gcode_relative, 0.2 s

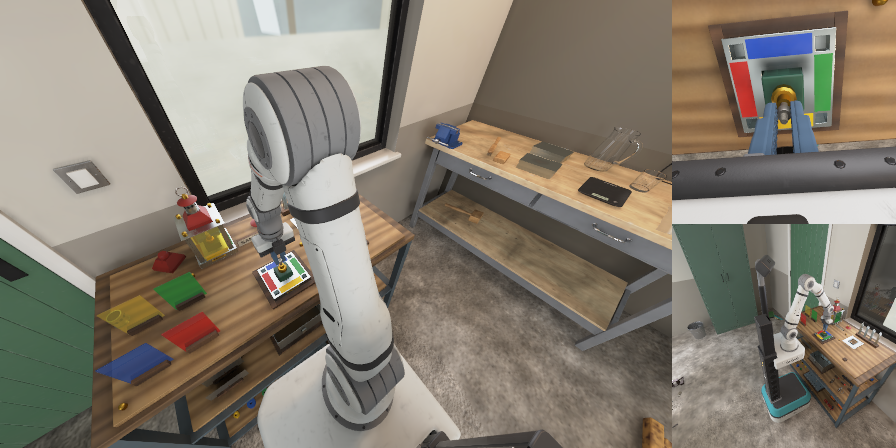R 459 15 120, 1 0 -100, 5 -100 0, 12. Base. Camera -8 105 707, 60 -39 -70, -55 -83 0

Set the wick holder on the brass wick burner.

G91 G1 X0.0 Y0.0 Z-5.5 A0.0 B0.0 C0.0 S0.0
